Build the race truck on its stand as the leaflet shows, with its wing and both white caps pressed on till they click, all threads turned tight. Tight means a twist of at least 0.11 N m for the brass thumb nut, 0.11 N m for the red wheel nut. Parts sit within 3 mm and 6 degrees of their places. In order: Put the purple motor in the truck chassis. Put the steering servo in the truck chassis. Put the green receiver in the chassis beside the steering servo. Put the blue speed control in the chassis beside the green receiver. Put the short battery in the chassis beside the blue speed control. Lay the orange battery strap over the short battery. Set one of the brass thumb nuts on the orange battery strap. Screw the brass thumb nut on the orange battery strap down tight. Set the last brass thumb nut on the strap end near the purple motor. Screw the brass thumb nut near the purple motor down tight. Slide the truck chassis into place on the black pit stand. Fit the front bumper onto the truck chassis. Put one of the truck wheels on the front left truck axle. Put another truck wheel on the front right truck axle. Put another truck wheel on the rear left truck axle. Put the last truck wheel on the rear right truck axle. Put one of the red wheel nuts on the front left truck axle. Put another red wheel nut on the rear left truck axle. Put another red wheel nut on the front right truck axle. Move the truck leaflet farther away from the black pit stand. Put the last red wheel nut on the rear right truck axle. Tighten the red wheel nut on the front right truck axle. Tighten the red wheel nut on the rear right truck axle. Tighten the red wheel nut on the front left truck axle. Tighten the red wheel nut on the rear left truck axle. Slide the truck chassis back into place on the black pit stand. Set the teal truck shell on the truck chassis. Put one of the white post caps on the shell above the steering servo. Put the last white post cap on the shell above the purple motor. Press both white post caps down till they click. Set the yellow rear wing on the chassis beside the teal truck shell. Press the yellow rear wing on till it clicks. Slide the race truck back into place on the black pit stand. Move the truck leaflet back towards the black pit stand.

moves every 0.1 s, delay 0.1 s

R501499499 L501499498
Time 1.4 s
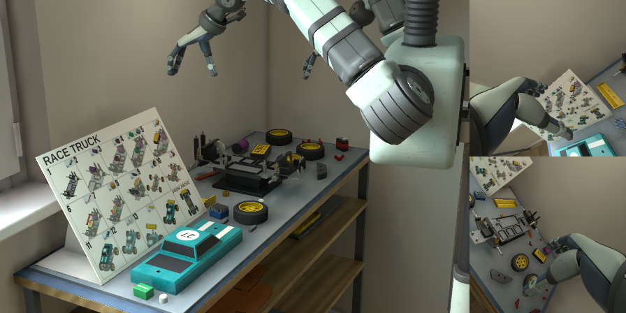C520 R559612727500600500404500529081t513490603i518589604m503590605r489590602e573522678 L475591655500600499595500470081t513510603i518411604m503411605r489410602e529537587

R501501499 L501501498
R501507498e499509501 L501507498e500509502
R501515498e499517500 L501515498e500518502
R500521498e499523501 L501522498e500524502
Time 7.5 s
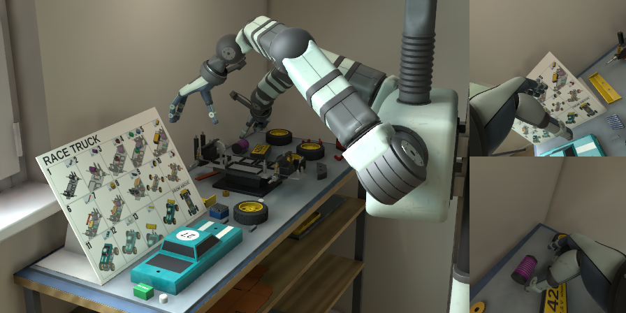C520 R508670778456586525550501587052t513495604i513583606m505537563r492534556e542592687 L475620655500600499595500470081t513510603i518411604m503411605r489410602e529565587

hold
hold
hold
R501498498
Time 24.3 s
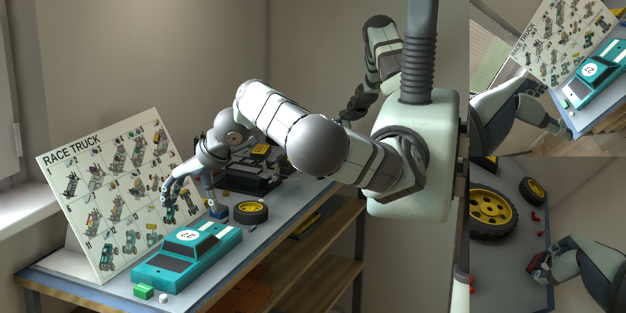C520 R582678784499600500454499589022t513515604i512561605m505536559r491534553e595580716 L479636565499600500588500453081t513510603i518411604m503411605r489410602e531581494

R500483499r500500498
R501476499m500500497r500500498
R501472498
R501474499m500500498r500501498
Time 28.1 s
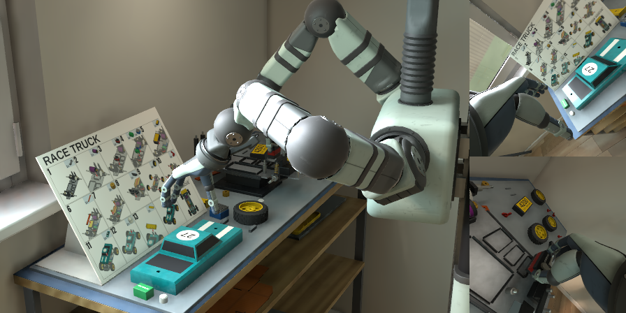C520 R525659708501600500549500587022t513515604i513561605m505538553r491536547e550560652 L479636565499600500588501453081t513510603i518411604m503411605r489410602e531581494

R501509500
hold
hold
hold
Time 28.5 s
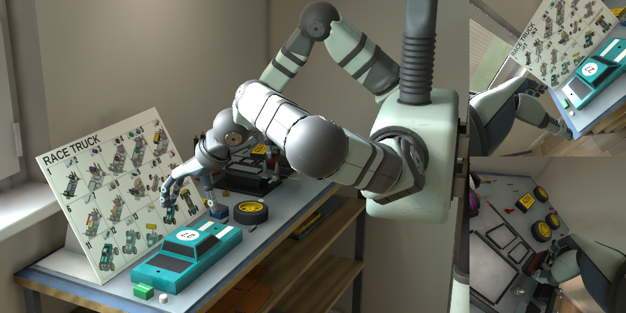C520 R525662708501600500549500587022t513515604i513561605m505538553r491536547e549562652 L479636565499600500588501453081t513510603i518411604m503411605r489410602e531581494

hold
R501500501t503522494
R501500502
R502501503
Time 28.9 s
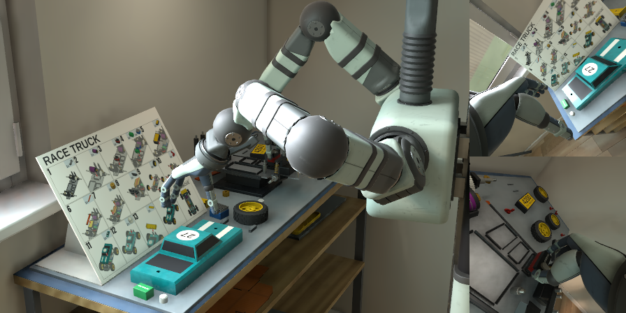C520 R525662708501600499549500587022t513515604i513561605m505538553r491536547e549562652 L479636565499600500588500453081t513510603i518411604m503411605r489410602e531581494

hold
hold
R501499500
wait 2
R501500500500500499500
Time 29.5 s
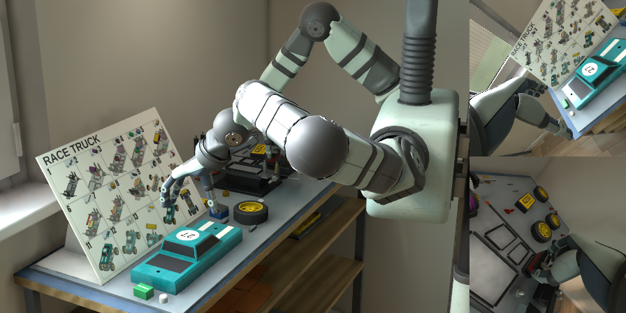C520 R525662708501600499549500587022t514515604i513561605m505538553r491536547e548562653 L479636565499600500588500453081t513510603i518411604m503411605r489410602e531581494

R501502499500499499500
R501506500
R501507500
R501505501
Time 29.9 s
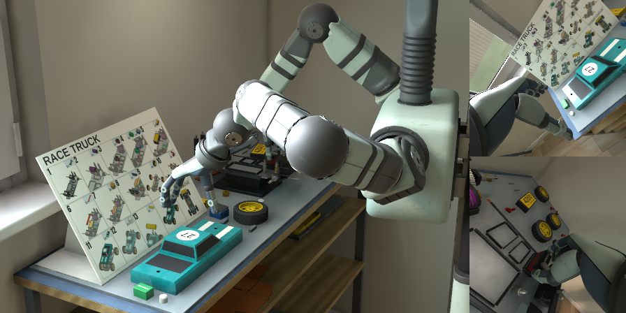C520 R525664708502600499548499588022t514515604i513562605m505538553r491536547e547563653 L479636565499600500588500453081t513510603i518411604m503411605r489410602e531581494

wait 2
Rt501519496i502482495
R501500500t500508499i500492499
Rt500499500i500501500
hold
Rt500499500
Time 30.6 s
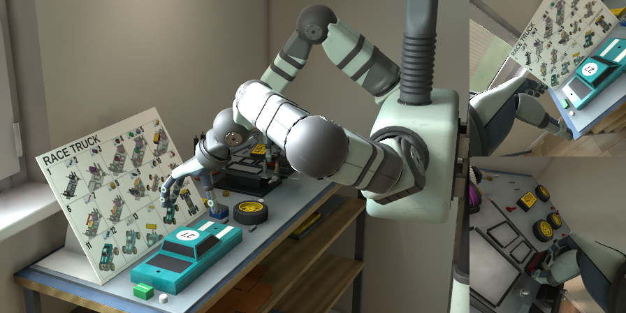C520 R525665708502600500548499588024t514514604i513563605m505538553r491536547e547563653 L479636565499600500588500453081t513510603i518411604m503411605r489410602e531581494

Ri501500500
Rt500498500i500501500
Rt500495500i500505500m500500502r500499502
R501499500t499497500i499505500m500500505r500499504
Ri499503500m500499506r500498505
Rm500499506r500499505
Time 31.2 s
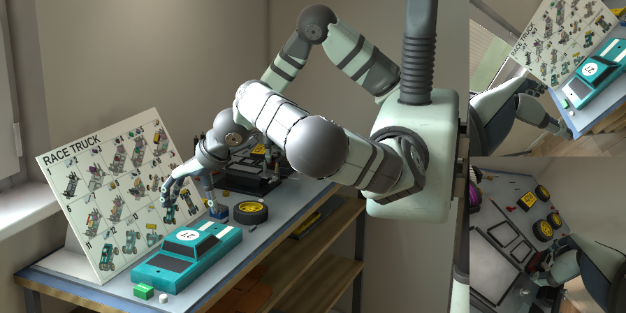C520 R525665708502600499548499588031t513510604i513569605m505537556r491535550e547563653 L479636565499600500588500453081t513510603i518411604m503411605r489410602e531581494

R501500500r500499504
Rm500500503r500500503
R501498500
R501494500
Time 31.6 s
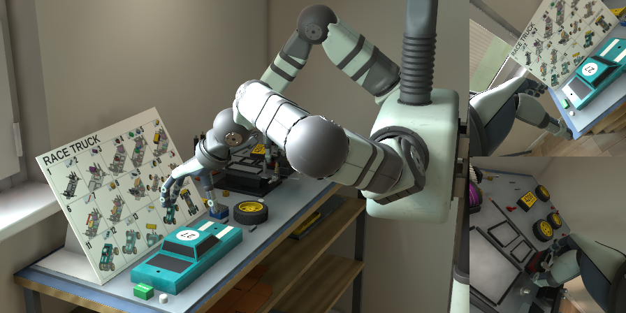C520 R525665708502600499548499588031t513509604i512569605m505536562r491534555e547563653 L479636565499600500588500453081t513510603i518411604m503411605r489410602e531581494

R501486500
R501478501
R501474501
R502474501
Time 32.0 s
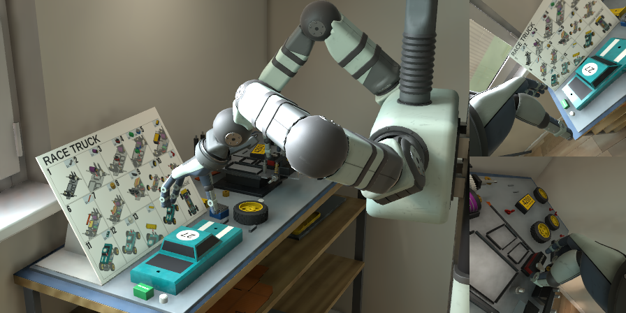C520 R525658708502600500548499588031t513509604i512569605m505536562r491534555e551559651 L479636565499600500588500453081t513510603i518411604m503411605r489410602e531581494

R501482500
R501492500e503497502
hold
hold
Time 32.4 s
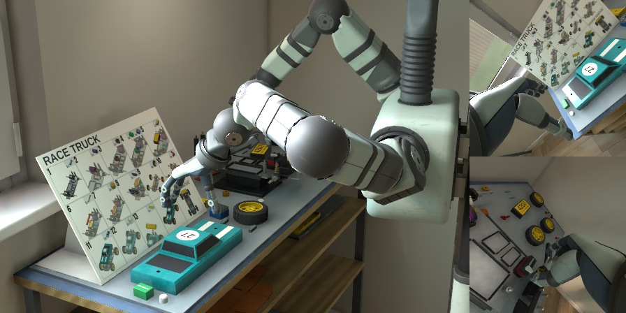C520 R525652708502600500548499588031t513509604i512569605m505536562r491534555e553557650 L479636565499600500588501453081t513510603i518411604m503411605r489410602e531581494

hold
hold
Li501500500r500513501
Li502500500m501500500r500537494
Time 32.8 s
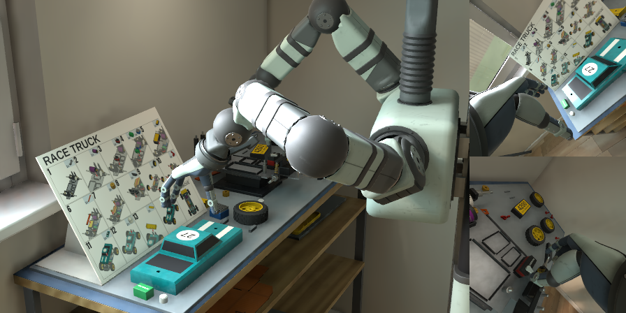C520 R525652708502600500548499588031t513509604i512569605m505536562r491534555e553557650 L479636565499600500588500453081t513510603i518411604m503411605r489413603e531581494

Lm502500500r502552471
Lr502539456
hold
Lr501503484
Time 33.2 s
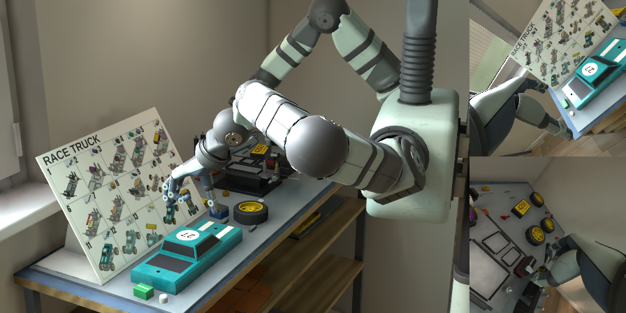C520 R525652708502600500548499588031t513509604i512569605m505536562r491534555e553557650 L479636565499600500588500453081t513510603i520411604m505411605r491466567e531581494

Lr500501494
L501500501t500499500i500504501m500501500r500500496
L493505501500501500500t500496501i500507501m500504500
L483511500500502500500t500493501i500509501m500508500
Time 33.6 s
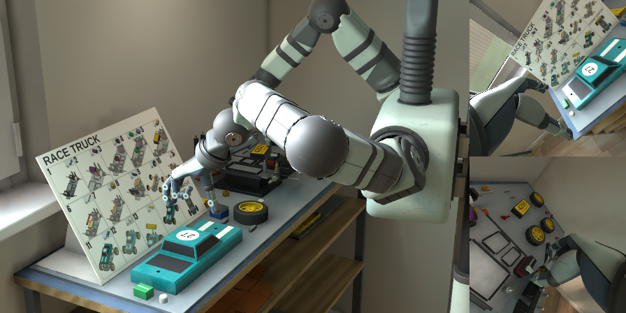C520 R525652708502600500548499588031t513509604i512569605m505536562r491534555e553557650 L478637565499600500588500453081t513509604i520415605m505412605r491466556e530581494

L472518500500505500500t500491501i500510500m500510500
L464523500500507500500t500489500i500510500m500511500
L464529499500507500500t500489500i500504500m500511500
L468533499500506501500t500496500i500504500m500505500
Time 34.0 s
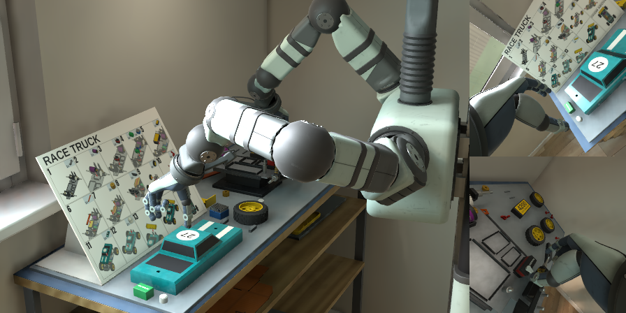C520 R525652708502600500548499588031t513509604i512569605m505536562r491534555e553557650 L466645565500600500585500447060t513498605i520426605m505424605r491466556e526584496

L475538500500505501500t500496500m500504500
L480541500500503501500t500492500i500503500m500503500r500500499
L485538500t500499500i501500500m500501500r501500500
L489531500501501500500t499500500i501500500r501500500
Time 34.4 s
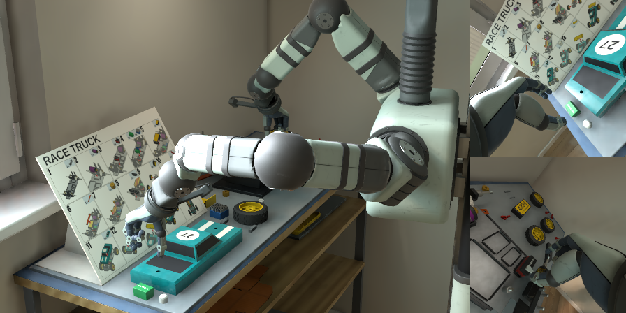C520 R525652708502600500548499588031t513509604i512569605m505536562r491534555e553557650 L454663564500600500581500442049t513490605i520429605m505429605r492466555e518590501

L494518501t500502500r500500501
L499506501r499500500
L501500501500500501500
L502499500i499500500m500501500
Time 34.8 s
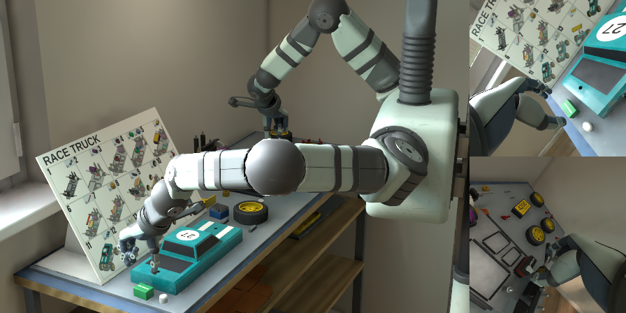C520 R525652708502600500548499588031t513509604i512569605m505536562r491534555e553557650 L452668564500600500581500441051t513492605i520429605m505429605r491466556e516592502

L502500500
L501509501499501500500
L501520502499503500500
L501525502e492513505
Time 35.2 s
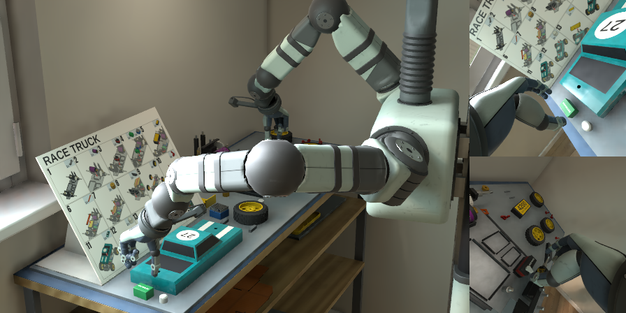C520 R525652708502600500548499588031t513509604i512569605m505536562r491534555e553557650 L452672564500600500580500439050t513492605i520429605m505430605r491466555e515593503

L501523502e494515502
L501519501e495510503
L502516500e495507504
L502510501
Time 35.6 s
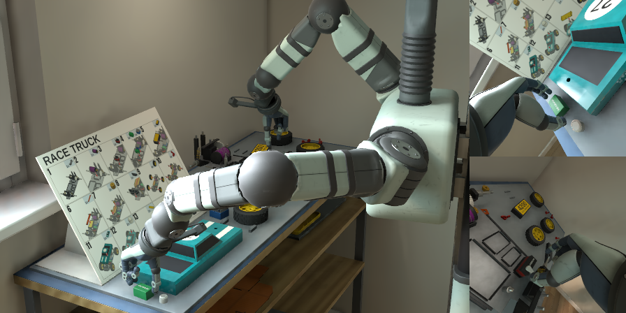C520 R525652708502600500548499588031t513509604i512569605m505536562r491534555e553557650 L452680565500600500579500439050t513492605i520429605m505430605r491466555e513597503

hold
hold
hold
Lt500497500i500502500m500503500
L501499500t500495500i500504500m500505500
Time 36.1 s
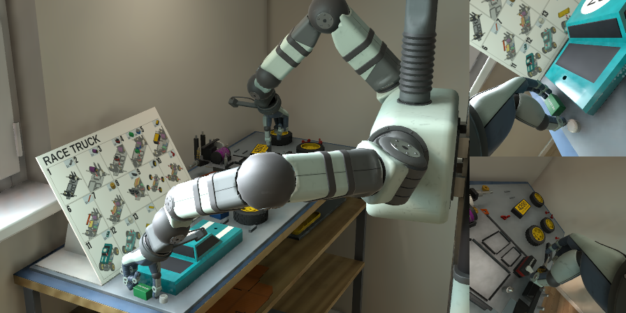C520 R525652708502600500548499588031t513509604i512569605m505536562r491534555e553557650 L453682565500600500579500439049t513492605i519429605m505430605r491466555e513598504

Li500505500m500505500
Lt500496500i500505500m500505500
Lt500496500i500505500m500505500
Lt500496500i500505500m500505500
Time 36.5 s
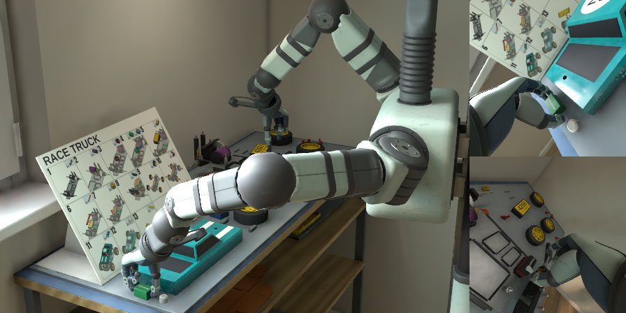C520 R525652708502600500548499588031t513509604i512569605m505536562r491534555e553557650 L452682565500600500579500439038t513486605i519436606m505437605r491466555e513598504

Lt500496500i500505500m500505500
Lt500501500i500505500m500505500
Lt500494499i500503499m500502499
Lt501485497i500505499m500505498r500500498
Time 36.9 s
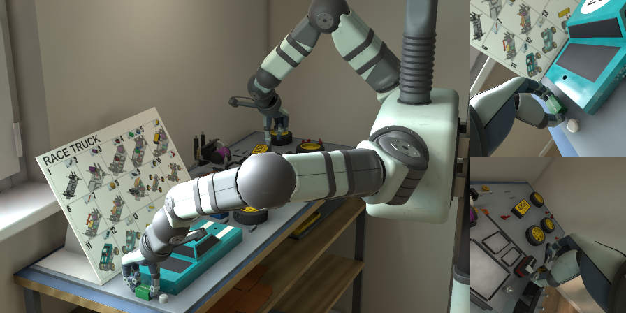C520 R525652708502600500548499588031t513509604i512569605m505536562r491534555e553557650 L452682565500600500579500439033t513486605i520440606m505441606r491466555e513598504

Lt502476494i499508498m500508497
Li499509498m500509497r500500497
L501498501t502478494i499512497m500511496
L501495501r500500498
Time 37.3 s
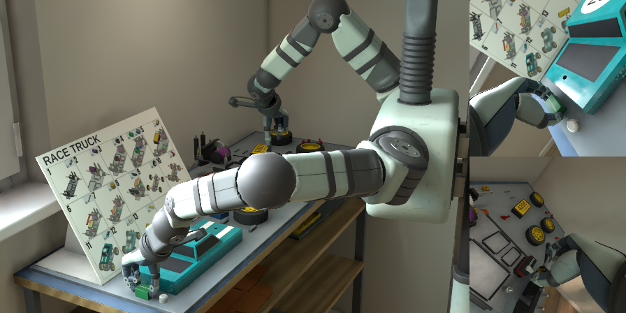C520 R525652708502600500548499588031t513509604i512569605m505536562r491534555e553557650 L452682565500600500579500439031t513483604i520439605m506440605r491466552e513598504

L501489501r500500498
L502481500r500500498
L502475500
L502472500r500499498
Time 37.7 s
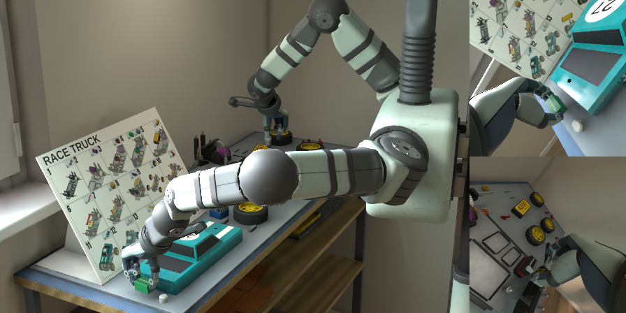C520 R525652708502600500548499588031t513509604i512569605m505536562r491534555e553557650 L452676565500600500579500439031t513483604i520440605m506440605r491466550e514595503

L501477501
L501487501
L501495501r500499498
hold
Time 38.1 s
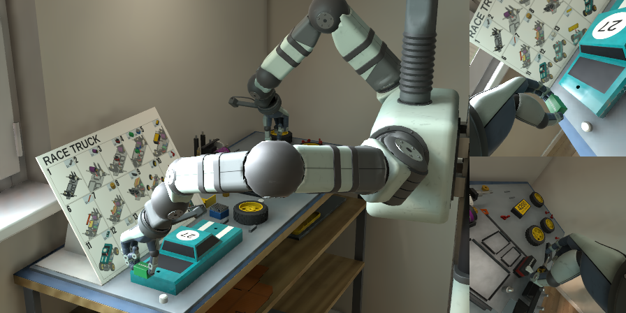C520 R525652708502600500548499588031t513509604i512569605m505536562r491534555e553557650 L452670565500600500579500439031t513483604i520440605m506440605r491465549e516593502

hold
L501484500
L501468501
L502459501
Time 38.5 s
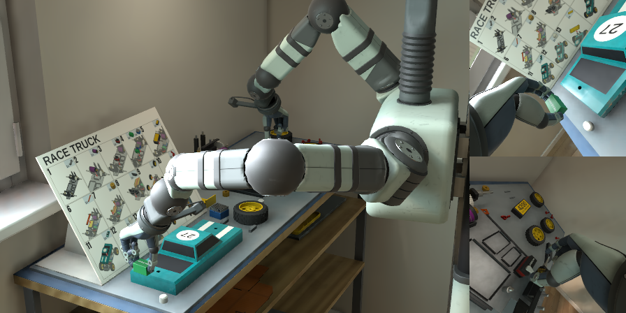C520 R524652708502600500548499588031t513509604i512569605m505536562r491534555e553557650 L452664565500600500579500439031t513483604i520440605m506440605r491465547e517590502

L502463501
L502476500
L501491500
hold
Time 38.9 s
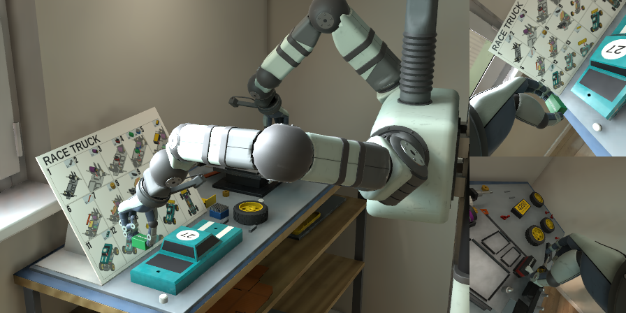C520 R525652708502600500548499588031t513509604i512569605m505536562r491534555e553557650 L453654565500600500579500439031t513483604i520440605m506440605r491465547e519586502

hold
B500499499
B498492495
B496479486
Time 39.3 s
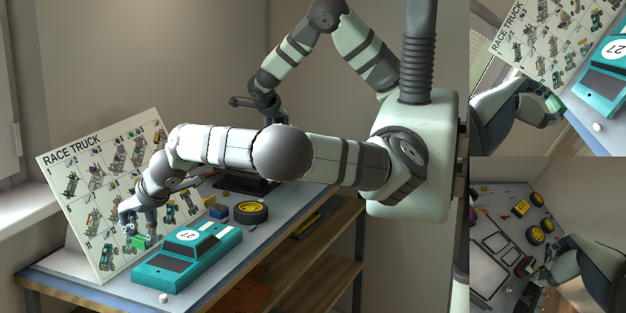C520 R525652708502600500548499588031t513509604i512569605m505536562r491534555e554557651 L452654566500600500579500438031t513483604i520440605m506440605r491465547e519586503

B493464475
B490452466
B487444461
B486441459
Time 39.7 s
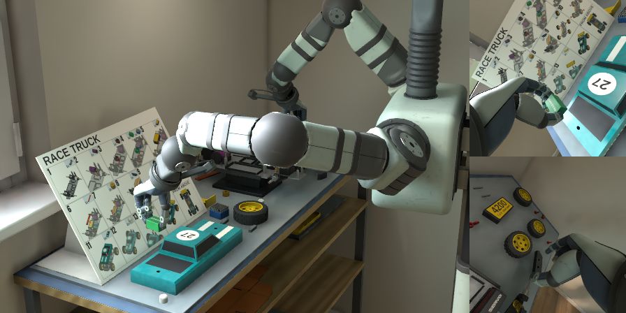C520 R546653732502600499556500583031t513509604i512569605m505536562r491534555e569557672 L460654597500600499573500431031t513483604i520440605m506440605r491465547e520586528

B487443460
B489450464
Lt503478494m499511496r500499500 B491460471
B494472480
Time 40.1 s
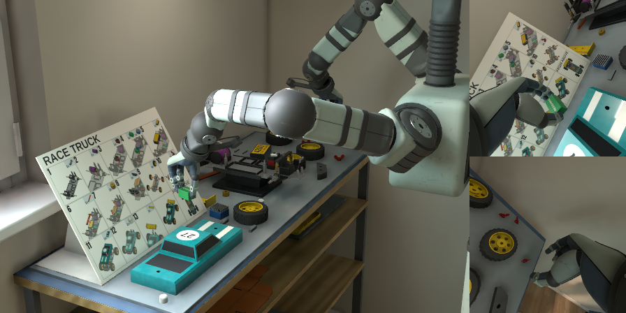C520 R572652756502600499564500577031t513509604i512569605m505536562r491534555e589557694 L473653630500600499565500424031t513483604i520440605m506440605r491464547e525586555

B497487491
hold
hold
hold
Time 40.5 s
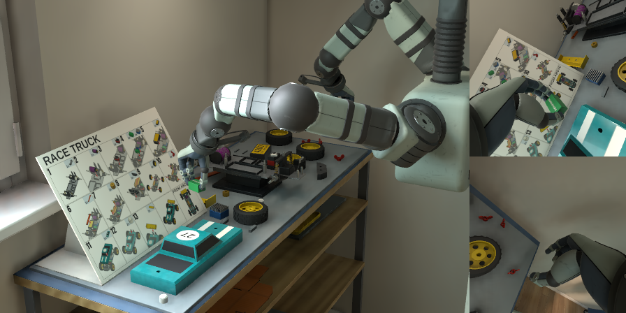C520 R576652759502600499565499576031t513509604i512569605m505536562r491534555e592557697 L475654634500600500564500423031t514483604i520440605m506441605r491464547e526586559

hold
hold
hold
hold
